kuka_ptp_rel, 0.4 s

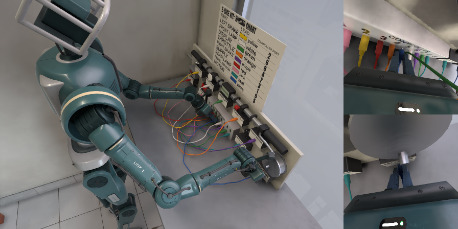R joints 32 38 -24 72 40 -60 7, 610 -397 61, 55 0 -83, 0 -100 0, 12. L joints 34 -5 -32 65 13 -56 39, 608 -29 39, 56 -33 -76, 0 -92 39, 12. Torso joints 507. Base. Camera 90 -741 908, 26 67 -70, 93 -36 0

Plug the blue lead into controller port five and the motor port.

R: PTP_REL {A1 2.09, A2 -1.22, A3 -0.53, A4 -3.07, A5 0.01, A6 0.36, A7 -1.27}
R: GRIP(0.4)
L: PTP_REL {A1 1.92, A2 -0.71, A3 0.35, A4 -3.59, A5 0.83, A6 1.39, A7 -0.85}
L: GRIP(0.0)
